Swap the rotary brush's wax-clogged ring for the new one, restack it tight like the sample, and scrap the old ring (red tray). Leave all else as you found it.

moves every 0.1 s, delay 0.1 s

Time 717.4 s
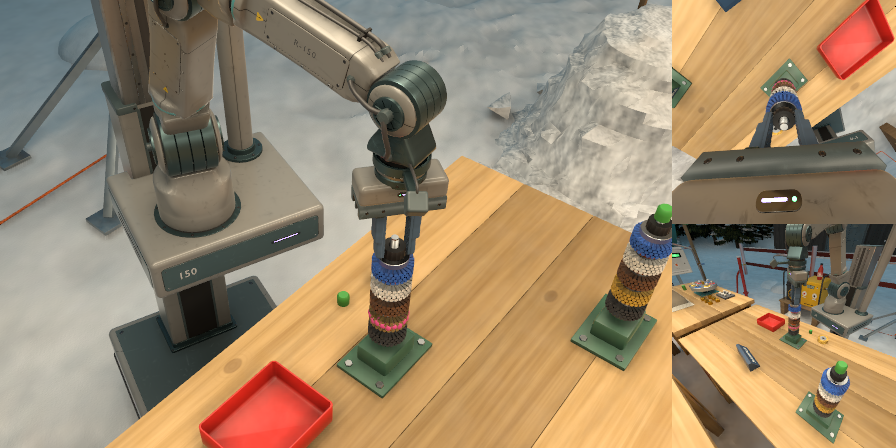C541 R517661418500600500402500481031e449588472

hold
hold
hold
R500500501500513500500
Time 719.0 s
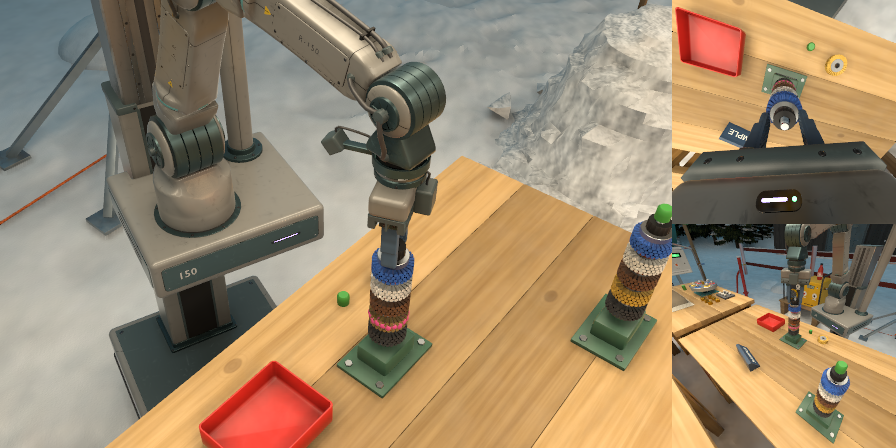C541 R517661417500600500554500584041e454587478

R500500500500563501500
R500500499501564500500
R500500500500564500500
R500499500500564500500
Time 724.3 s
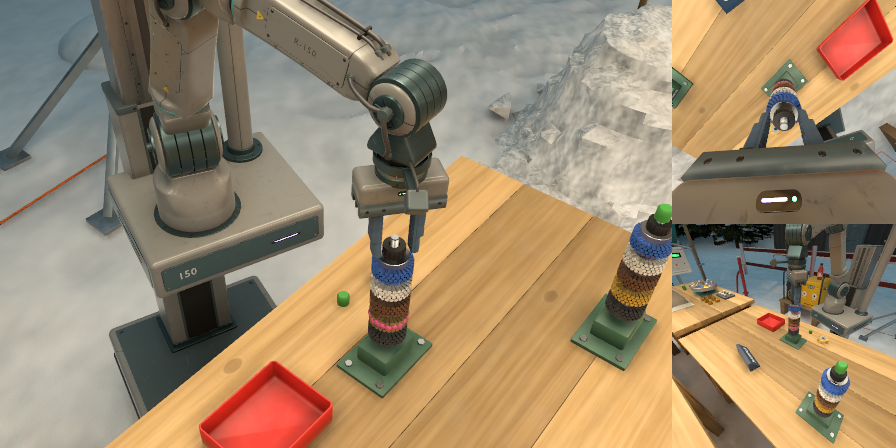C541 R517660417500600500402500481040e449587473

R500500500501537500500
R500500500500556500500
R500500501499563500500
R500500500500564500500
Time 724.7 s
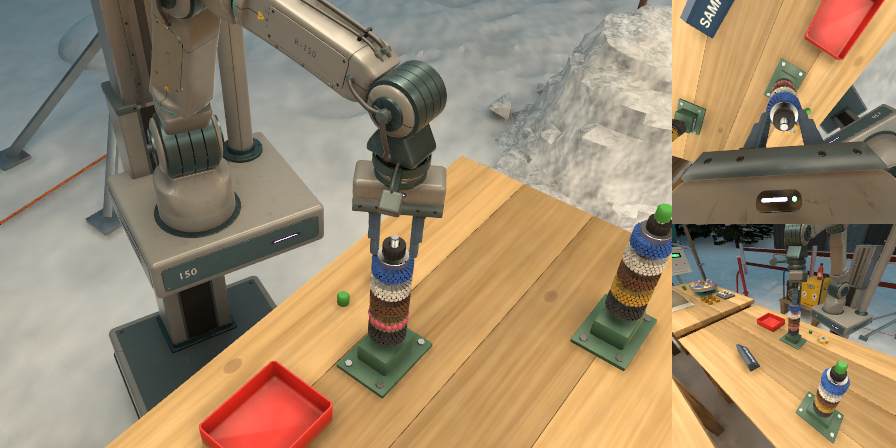C541 R517660418500600500411500545040e451587475

R500501500501564500500
R500500499500564501500
R500500500500564501500
R500500500500564500500
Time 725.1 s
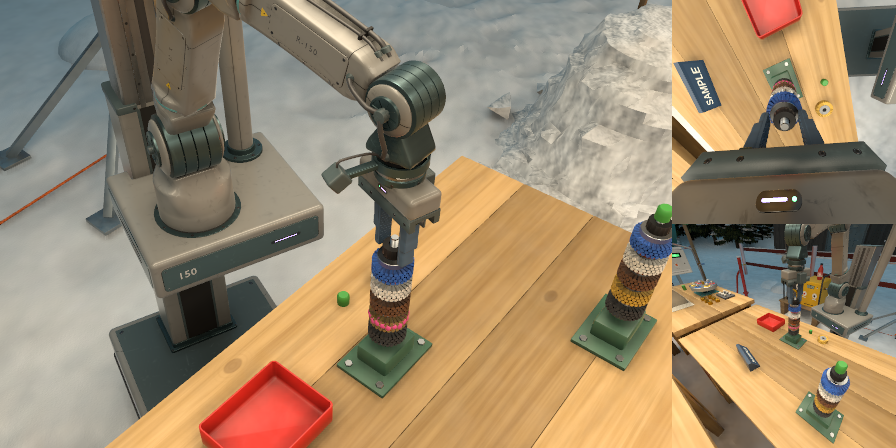C541 R517660417500600500479500598040e453587476

R500500500500564500500
R500499500500564500500
R500500500500564500500
R500500500500564500500
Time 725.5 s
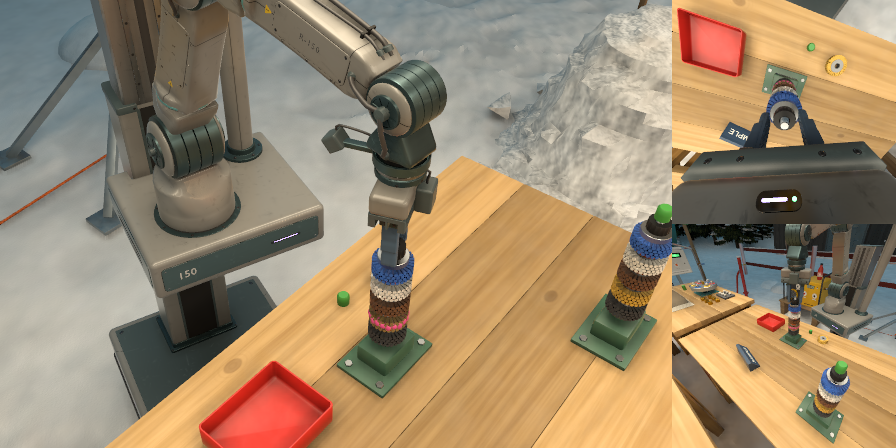C541 R517660417500600500553500584040e454587478

R500500500501563500500
R500500500501563500500
R500500500500564500500
R500500500500564501500
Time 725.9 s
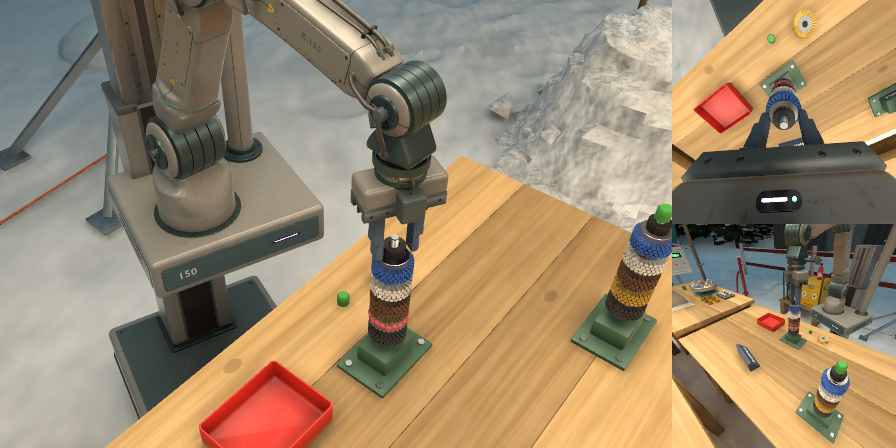C541 R517660417500600500599500512040e456587480

R500500501500564501500
R500500500500564500500
R500499500500564500500
R500499500500564500500
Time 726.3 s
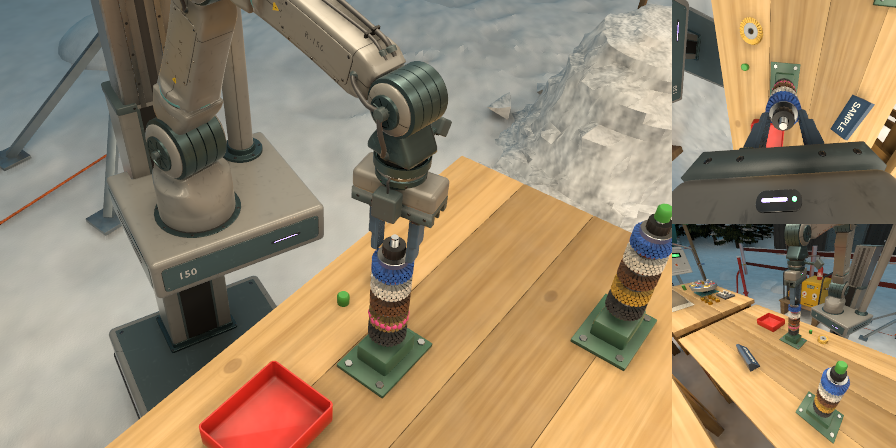C541 R517660418500600500572500430040e458587481

R500501500500564500500
R500500500500558500500
R499500500500547500500
R500500500500531500460
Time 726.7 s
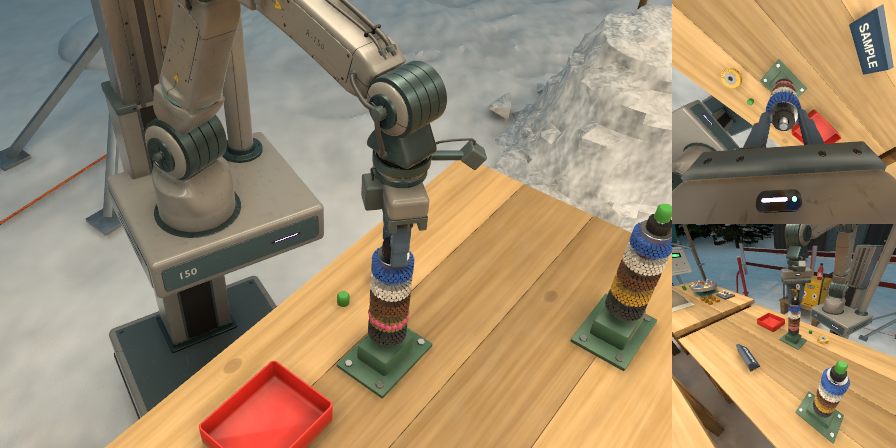C541 R517660418500600500496500400040e459587483

R500500500
hold
R500499499500500500500
R500499499500487500500
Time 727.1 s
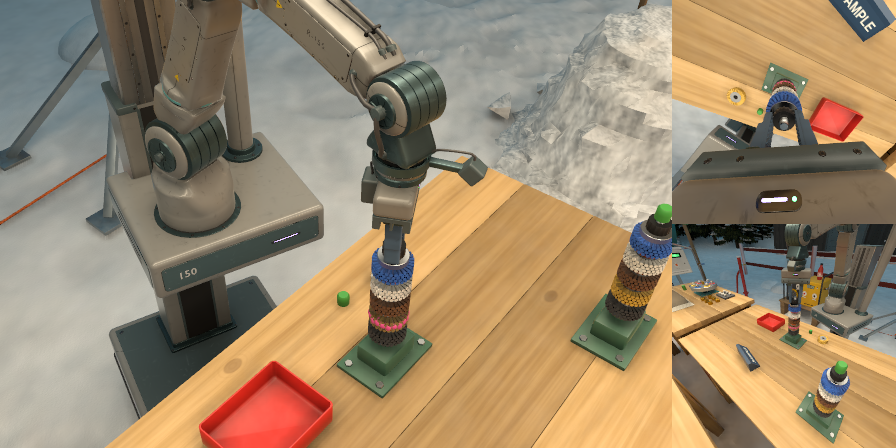C541 R517660418500600500477500403030e459587483

R500499499500463500500
R500499499500444500500
R500499499500436500500
R500499499500435499500
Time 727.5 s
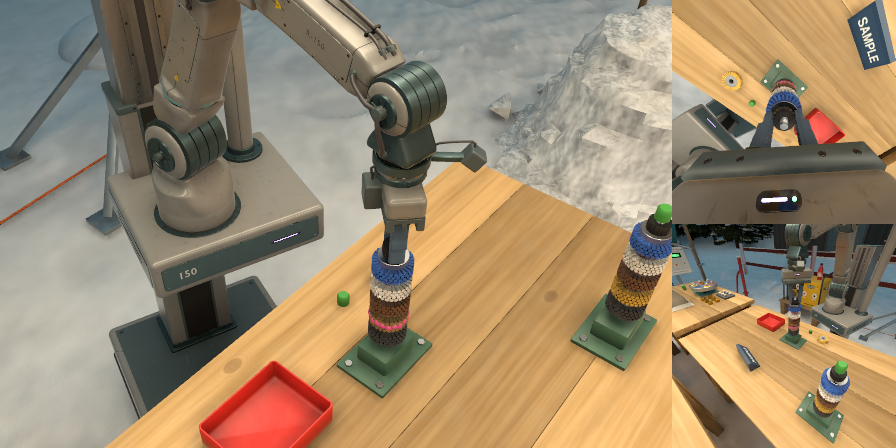C541 R517660418500600500530500405030e458587482

R500499499500435499500
R500499499500435499500
R500499499500435499500
R500499499500436499500
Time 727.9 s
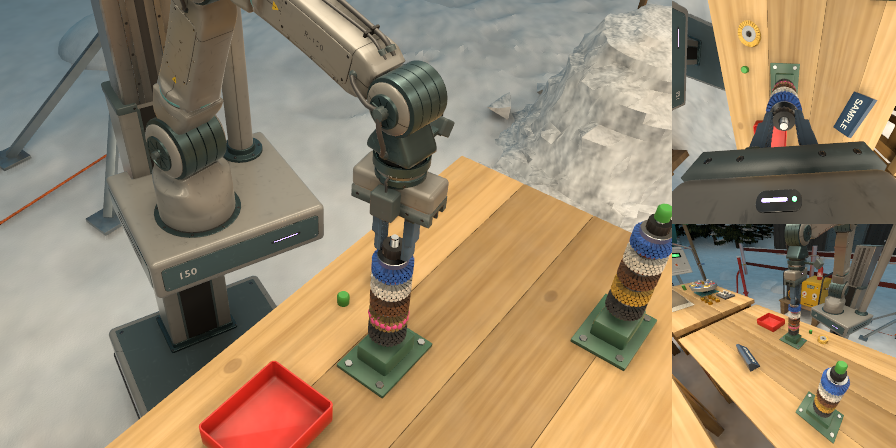C541 R517660418500600500593500464030e457587480

R500499499500436499500
R500499499500435499500
R500499499500435499500
R500499499500436499500
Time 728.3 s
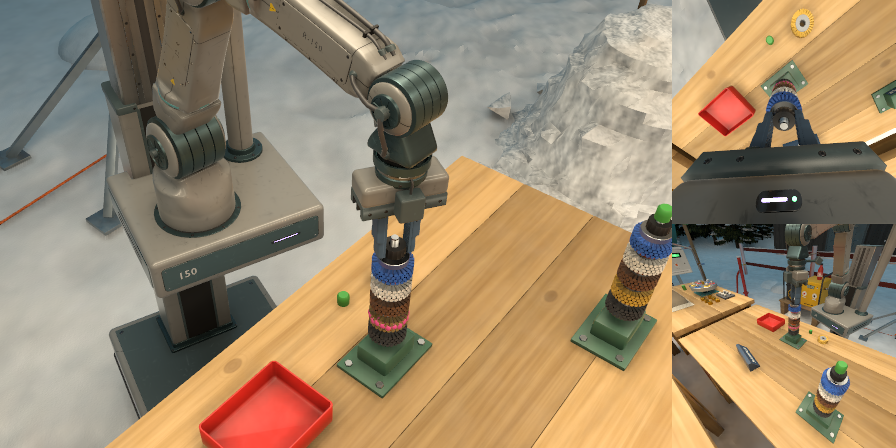C541 R517660418499600500587501550030e455587479

R500499499500436499500
R500499499500435499500
R500499499501435499500
R500499499501436499500
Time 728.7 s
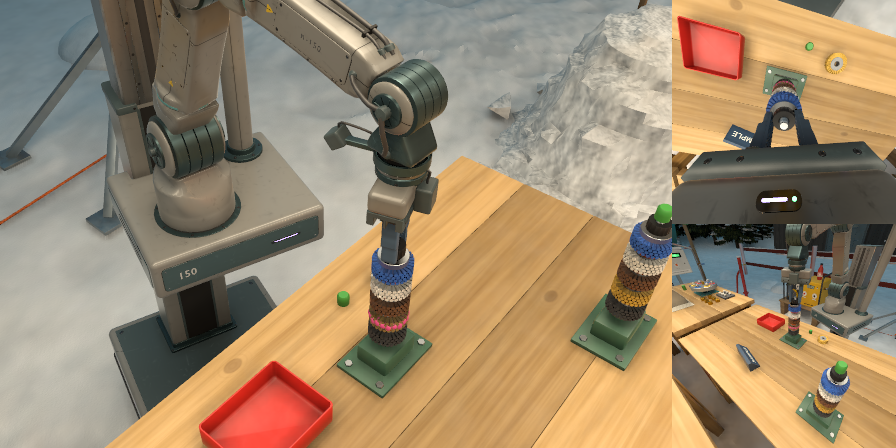C541 R517660418499600499516501599030e453587477

R500499499501436499500
R500499499501436499500
R500499499501435499500
R500499499500435500500
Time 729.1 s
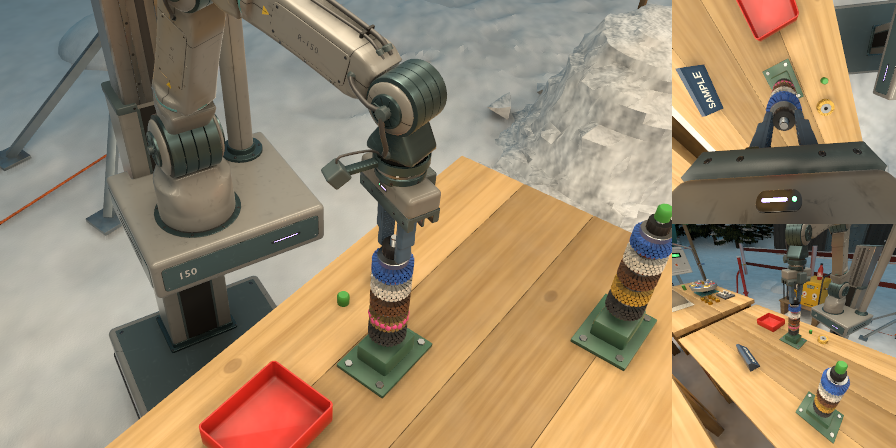C541 R517660418500600500434500575030e451587475

R500499499500436500500
R500499499500442500500
R500499499500453500500
R500499499500469500500
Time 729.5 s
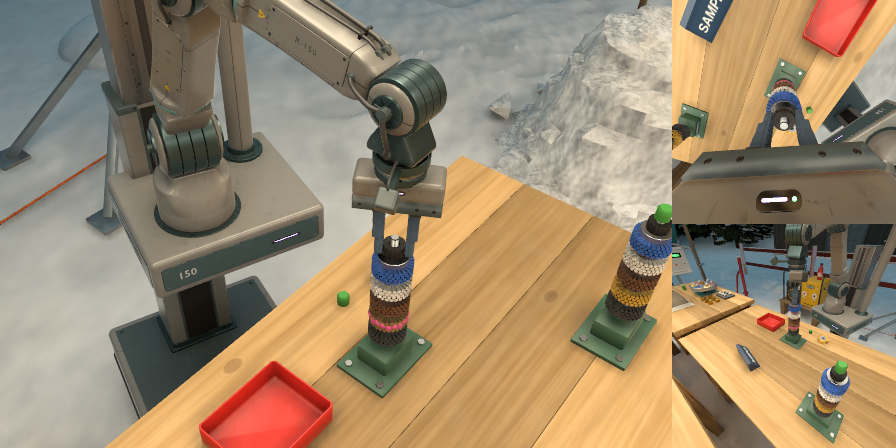C541 R517660418500600500400500501030e450587473

R500499499500486500500
R500499499500496500500
hold
hold
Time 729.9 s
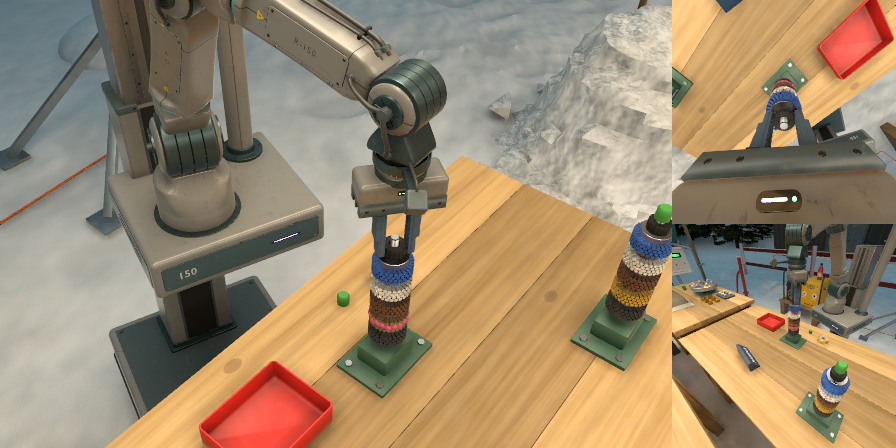C541 R517660418500600500402500481030e450587473

R500500500500500500500
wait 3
R500500500500500500510
hold
hold
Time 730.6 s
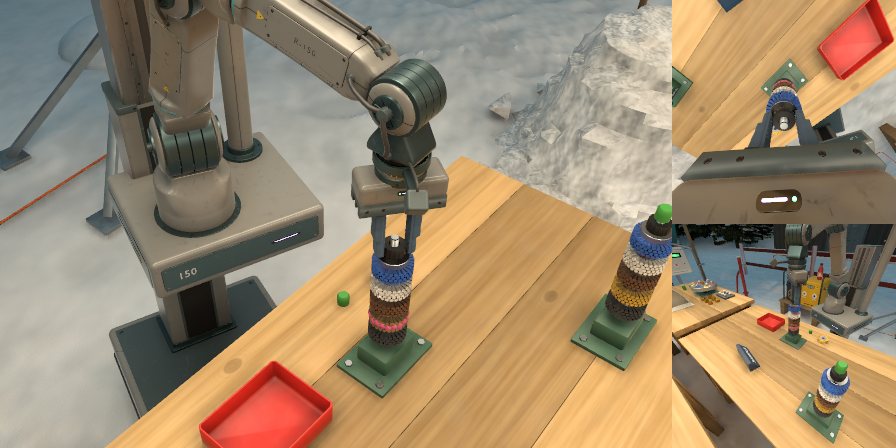C541 R517660418500600500402500480040e450587473

hold
R500500500500502500500
R500500500500521500500
R500499500500544500500
R500499500500560500500
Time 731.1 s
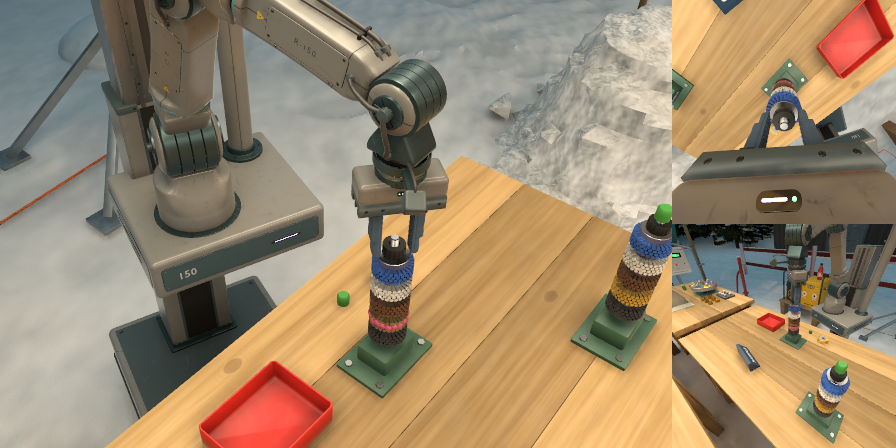C541 R517660418500600500400500509040e450587474

R500499499500564500500
R500500499500564500500
R500500500500564500500
R499500500501564500500
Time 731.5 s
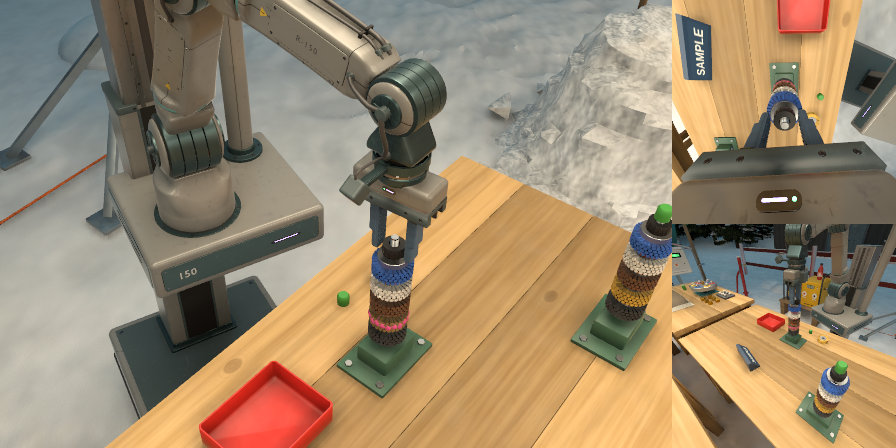C541 R517660417500600500435500576040e452587476

R499500500501564500500
R500500500500564501500
R500500500500564501500
R500500500500564500500
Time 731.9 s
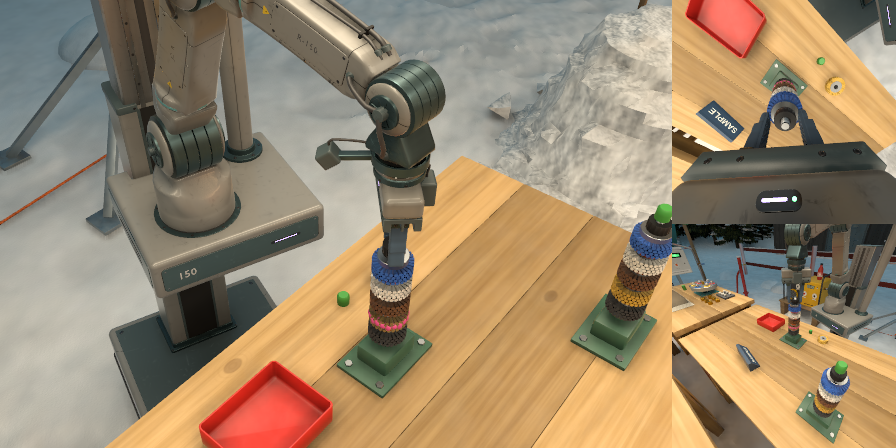C541 R517660418500600500529500596040e454587478

R499500500500564500500
R500500500500564500500
R501500500500564500500
R500500500500564500500
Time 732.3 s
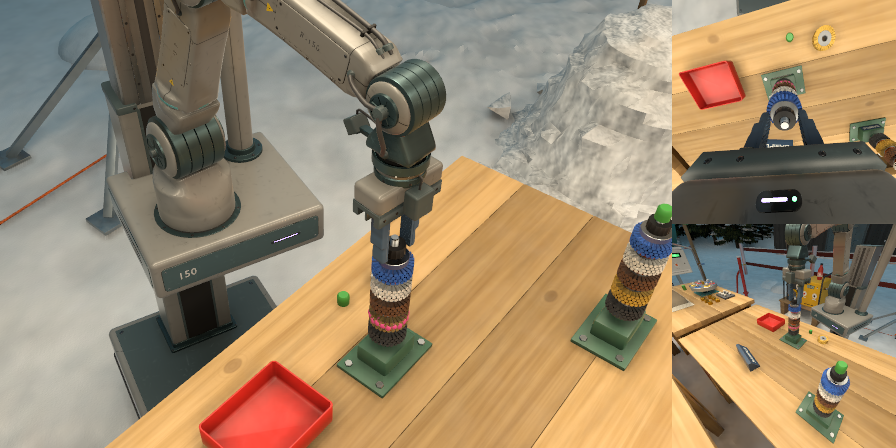C541 R517660417500600500593500538040e455587479

R499500500501564500500
R500500500501564500500
R500500500500564500500
R500500500500564501500
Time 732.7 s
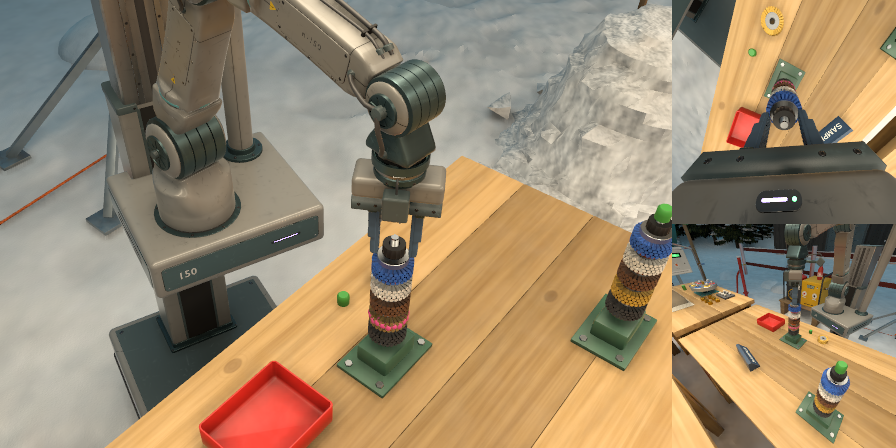C541 R517660417500600500592500462040e457587481

R499499500500564501500
R500500499500564500500
R500500500500563500500
R500500500500554500500
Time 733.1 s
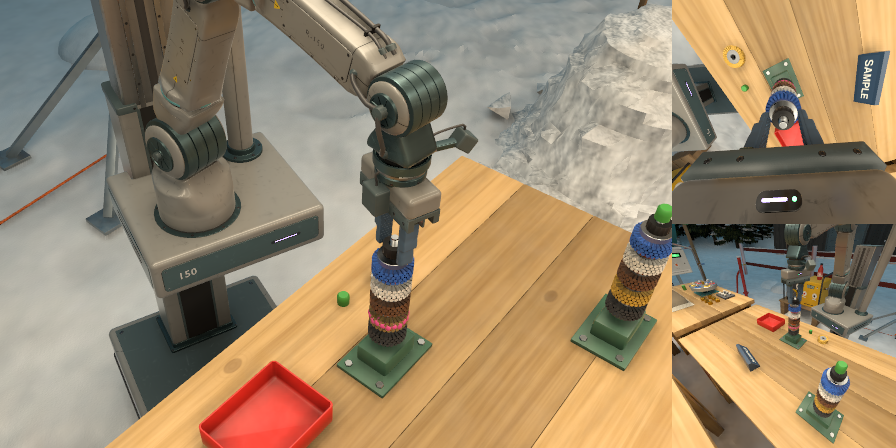C541 R517660418500600500518500402040e459587482

R500500500500542500460
R500500500500525500500
R500500499500511500500
hold
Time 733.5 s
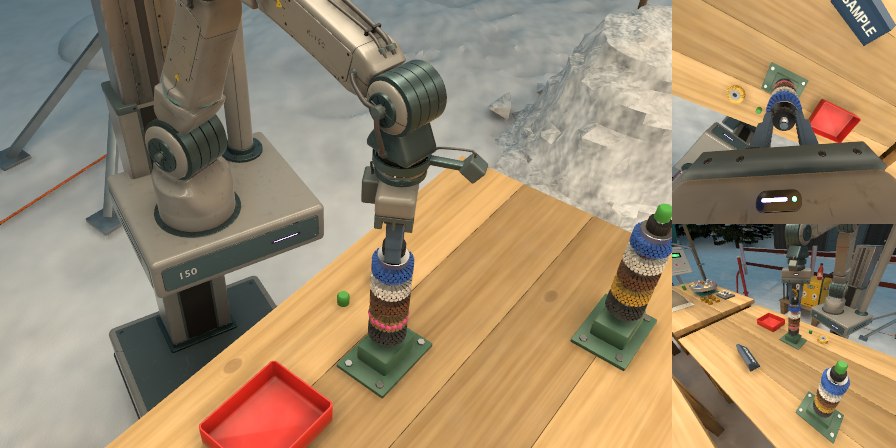C541 R517660418500600500478500402031e459587483

R500500499500498500500
R500499499500480500500
R500499499500456500500
R500499499500440499500
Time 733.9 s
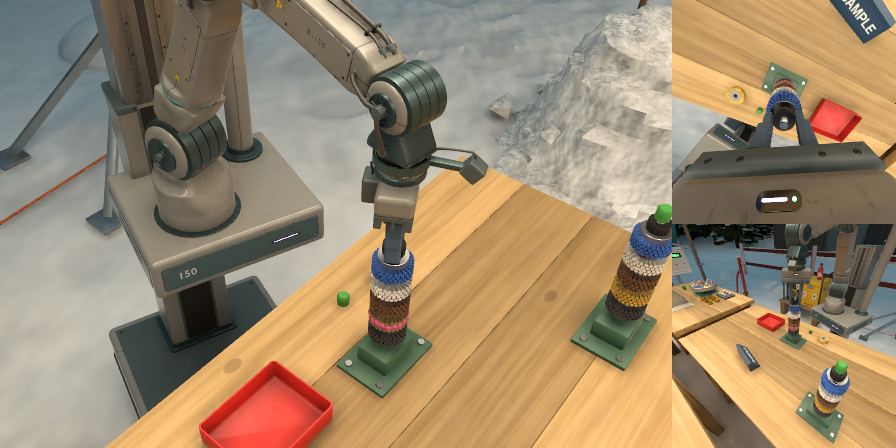C541 R517660418500600500504500400031e459587483

R500499499500436499500
R500499499500435499500
R500499499500435499500
R500499499500435499500
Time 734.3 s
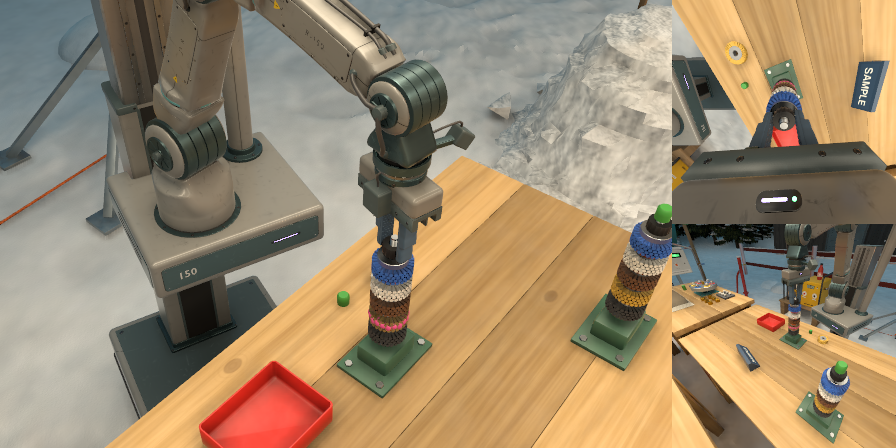C541 R517660418500600500573500431031e457587481

R500499499500435499500
R500499499500435499500
R500499499500435499500
R500499499500435499500
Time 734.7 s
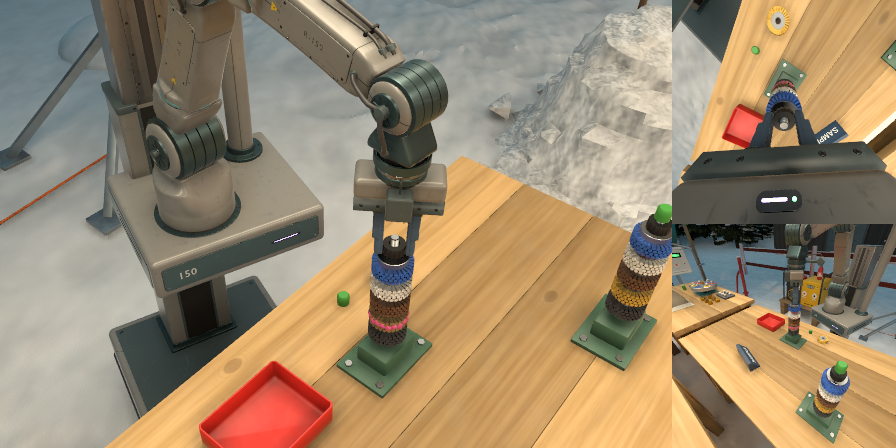C541 R517660418499600500599501513031e456587479

R500499499500435499500
R500499499500435499500
R500499499500435499500
R500499499501435499500
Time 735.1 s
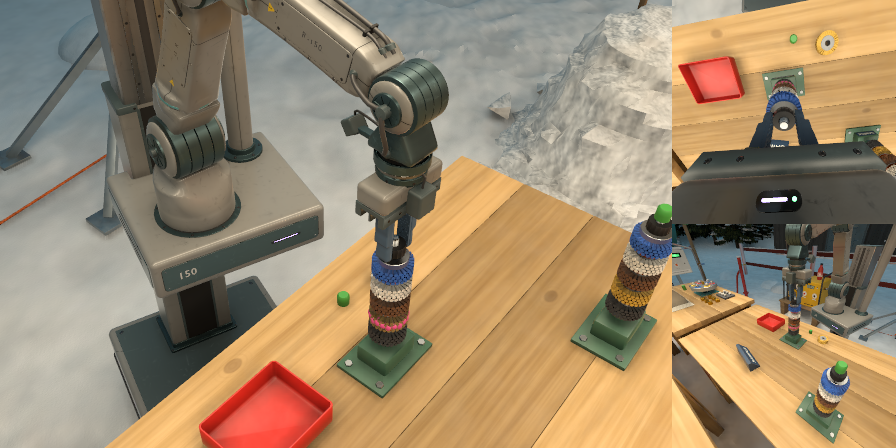C541 R517660418499600500552501585031e454587478

R500499499501435499500
R500499499501435499500
R500499499501435499500
R500499499501435499500
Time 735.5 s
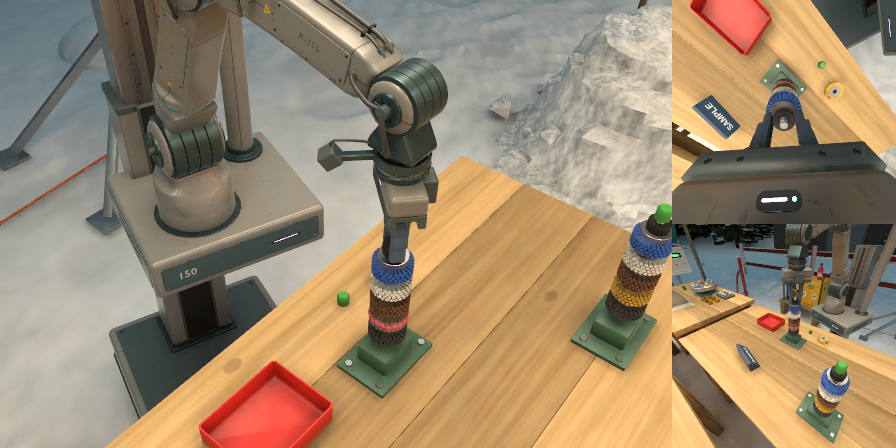C541 R517660418500600500456500590031e452587476

R500499499500435499500
R500499499500435500500
R500499499500436500500
R500499499500445499500
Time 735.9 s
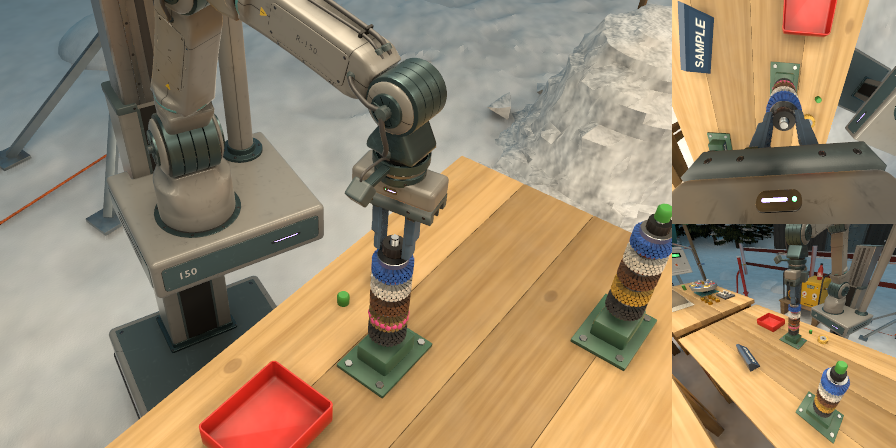C541 R517660418500600500405500532031e451587474

R500499499500458499500
R500499499500475500500
R500499499500489500500
hold
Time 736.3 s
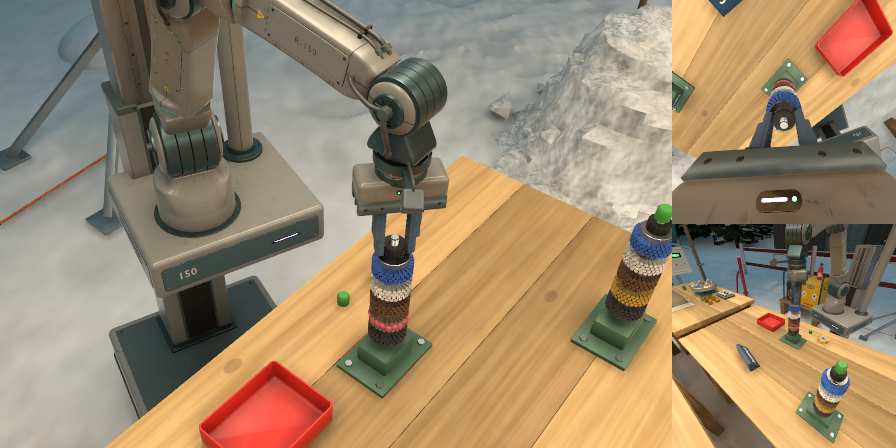C541 R517660418500600500402500482031e450587473

hold
R500499499500500499510
hold
R500500500500502500500
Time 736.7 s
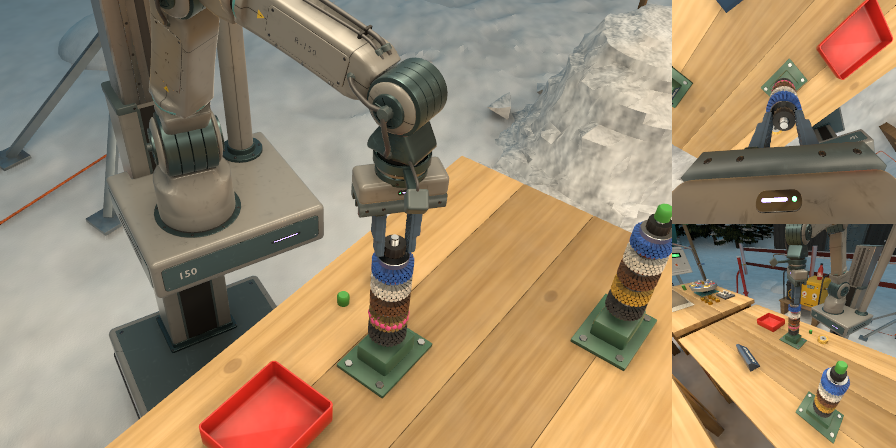C541 R517659417500600500402500481041e449587473

R500500501500520501500
R500500501500544500500
R500500500500560500500
R500500500500564500500
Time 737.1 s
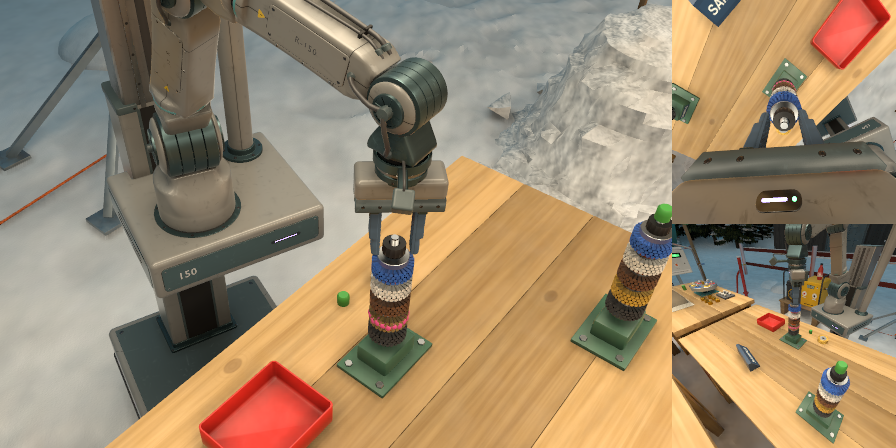C541 R517659417500600500405500530041e451587475

R500500500501564500500
R499500500500564500500
R499500500500564500500
R500500500500564501500
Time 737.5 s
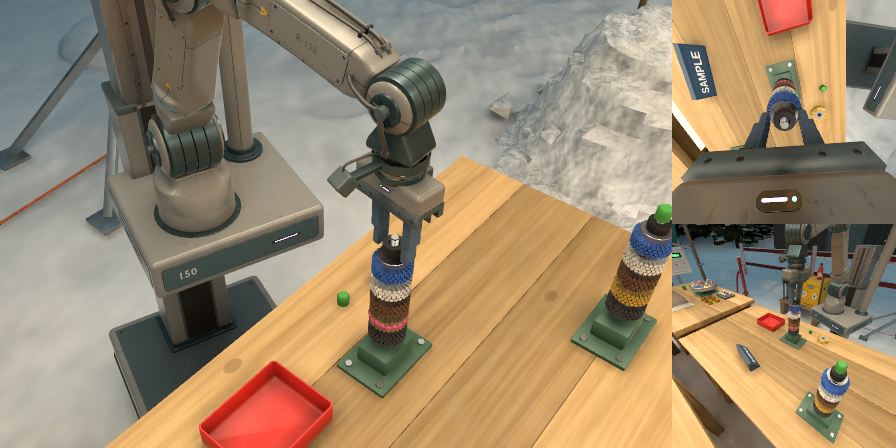C541 R517660417500600500454500589041e452587477

R500500500501564500500
R500500500500564500500
R500500500500564500500
R500500500500564501500
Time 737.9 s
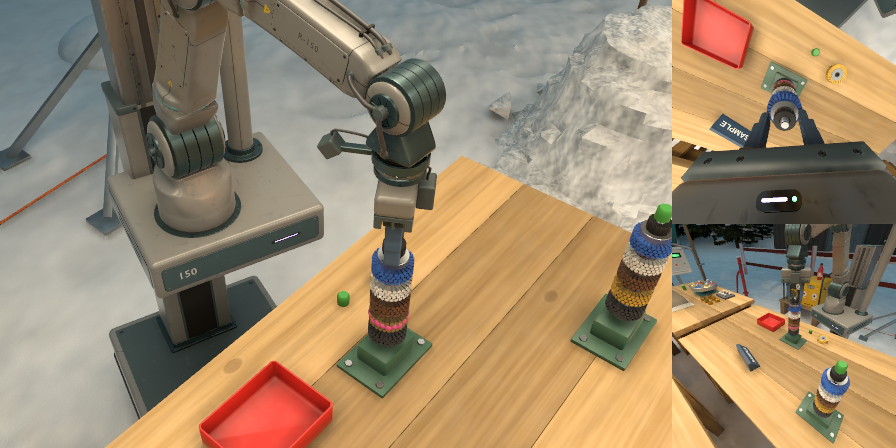C541 R517660418500600500540500592041e454587478

R500500500501564500500
R500500500500564500500
R500499500500564500500
R500500500500564500500
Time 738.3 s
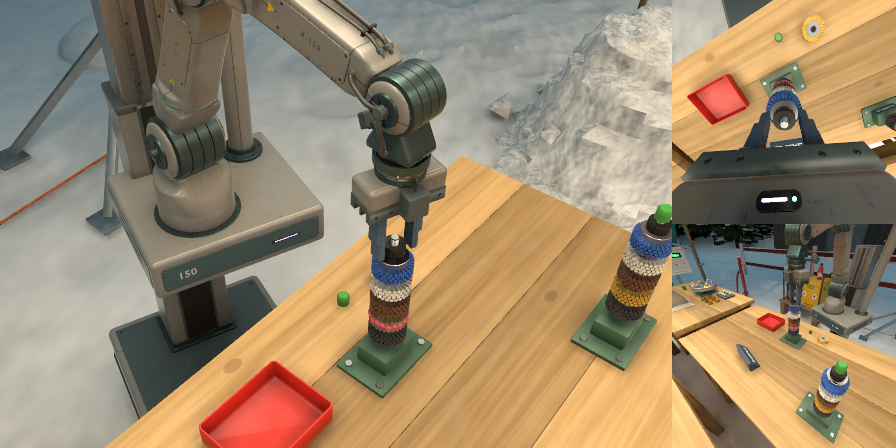C541 R517660418500600500599500516041e456587480

R500500500500564500500
R500500500501564500500
R500500500501564500500
R499500499500564501500
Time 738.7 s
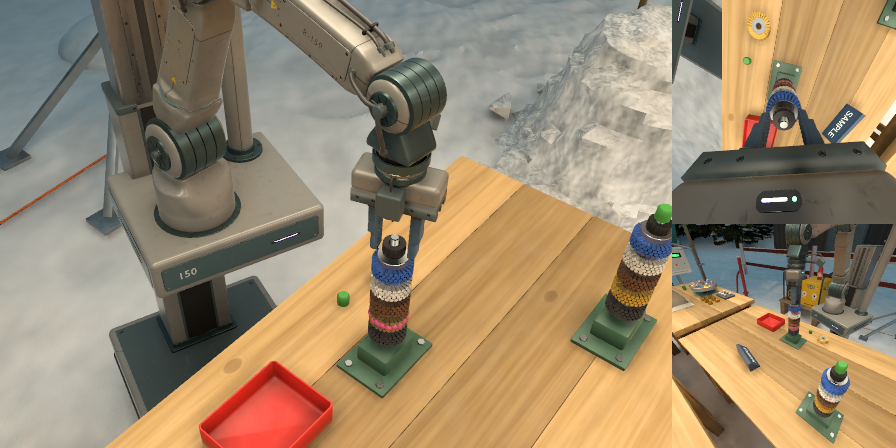C541 R517660417500600500575500433041e457587481

R500500500500563501500
R500500500500562500500
R500500500500552500500
R499499500500537500460
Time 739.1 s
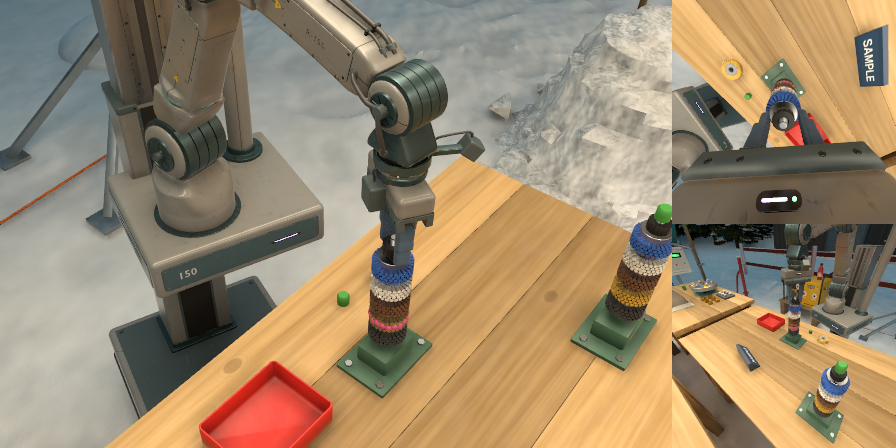C541 R517660417500600500508500400041e459587483

R500500500500519500500
R500500500500507500500
hold
R500500499500498500500
